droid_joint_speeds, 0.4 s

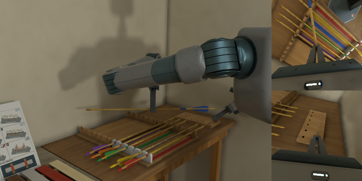R joints 19 40 -27 102 46 -50 -2, 685 -266 30, 65 38 -66, 50 -86 0, 9. L joints 70 33 -70 95 74 -99 128, 637 181 147, -1 -1 -100, -94 34 0, 7. Torso joints 824. Base. Camera -620 803 581, 90 -38 -23, -39 -92 0

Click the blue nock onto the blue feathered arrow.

[0.01, 0.01, 0.00, 0.01, 0.01, -0.02, 0.01, 1.00, 0.00, 0.00, 0.00, 0.00, 0.00, 0.00, 0.00, 1.00, 0.000, 0.000, 0.000, 0.000]
